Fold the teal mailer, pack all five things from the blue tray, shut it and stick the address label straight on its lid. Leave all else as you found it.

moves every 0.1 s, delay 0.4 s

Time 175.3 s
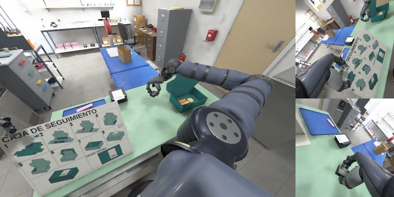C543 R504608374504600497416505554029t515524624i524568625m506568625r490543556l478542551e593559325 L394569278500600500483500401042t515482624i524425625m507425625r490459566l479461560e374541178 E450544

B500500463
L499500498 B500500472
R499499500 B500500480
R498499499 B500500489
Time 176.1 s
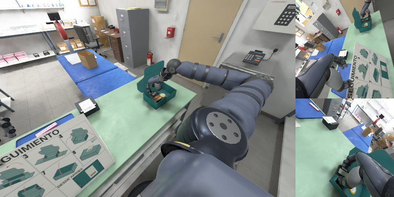C543 R504608374504600497416505554029t515524624i524568625m506568625r490543556l478542551e593559325 L394569277500600500483500401042t515482624i524425625m507425625r490459566l479461560e374541178 E450544

hold
R508505513500503500500
R515510527501506501500
R521514537502508501500
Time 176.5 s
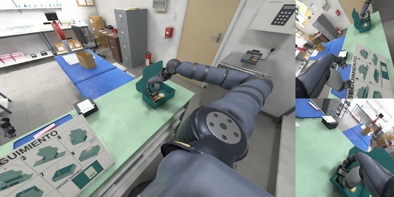C543 R504608374504600497416505554029t514524624i523567625m506568625r490543556l478542551e593559326 L394569277500600500483500401042t515482624i524425625m507425625r490459566l479461560e374541178 E450544

R525516542502509501500
R527517545502510501500e496500505
R527518546502510501500t502519495e493503508
R525520545502509501500
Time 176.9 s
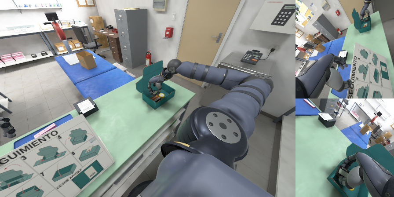C543 R507610380503600497418504557029t514524624i523567625m506568625r490543556l478542551e593558326 L394569277500600500483500401042t515482624i524425625m507425625r490459566l479461560e374541178 E450544

R522524540502509501500
R514532528502506500500
R506538515501503500500
R501537507
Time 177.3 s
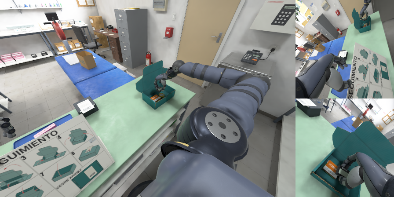C543 R518618399502600499427502569029t514524624i523567625m506568625r490543556l478542551e591559328 L394569277500600500483500401042t515482624i524425625m507425625r490459566l479461560e374541178 E450544

R499532503
R499525500
R500517500
R500508500
